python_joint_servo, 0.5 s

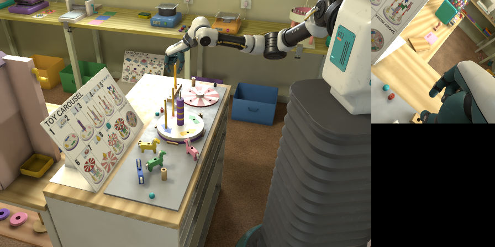R joints 11 49 95 37 -66 19, 495 -511 1009, 5 -1 -100, 97 -24 5, 13, tips 15 27 125, 15 66 125, 6 44 74, -10 40 66, -22 39 60. Torso joints 449. Base. Camera 607 792 1652, -10 -81 -58, -99 12 0
arm.servo_j([0.185, 0.852, 1.661, 0.642, -1.148, 0.335])
arm.gripper.move(0.013)
arm.move_thumb(0.015, 0.027, 0.125)
arm.move_index(0.015, 0.066, 0.125)
arm.move_middle(0.006, 0.044, 0.074)
arm.move_ring(-0.010, 0.040, 0.066)
arm.move_little(-0.022, 0.039, 0.060)
torso.move(0.449)
base.move(0.000, 0.000, 0.000)

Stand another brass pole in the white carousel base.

arm.servo_j([0.313, 1.006, 1.281, 0.947, -1.034, -0.003])
arm.move_thumb(0.015, 0.026, 0.124)
arm.move_index(0.015, 0.067, 0.125)
arm.move_ring(-0.010, 0.041, 0.066)
arm.move_little(-0.021, 0.039, 0.060)
